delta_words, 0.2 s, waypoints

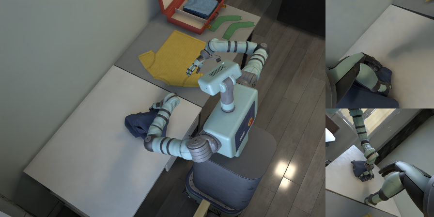R 87 1640 1229, -39 86 -32, -66 -51 -56, 71, tips 13 -2 105, 18 81 105, 3 81 105. L -135 1810 1068, 0 100 0, 97 0 -24, 46, tips 13 -10 105, 17 -68 105, 3 -68 105. Base. Camera 1955, -5 86 51, 100 6 0

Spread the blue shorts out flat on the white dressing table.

R right 0 open 1t500500499i500500500 L down 3 tipaway 0 open 1t500500500i500500500m500500501 B500500500
